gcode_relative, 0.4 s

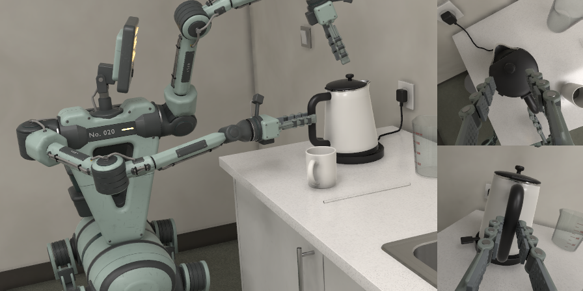R 326 524 142, -11 99 0, 99 11 0, 22. L 309 647 304, 5 35 -94, 97 -23 -3, 53. Camera 2044 -277 642, -92 28 -28, 32 94 -8

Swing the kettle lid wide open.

T1 G91 G1 X0.0 Y0.0 Z0.0 A0.0 B0.0 C0.0 S0.0
T2 G91 G1 X2.2 Y14.4 Z-36.1 A-0.5 B-0.1 C0.0 S52.8
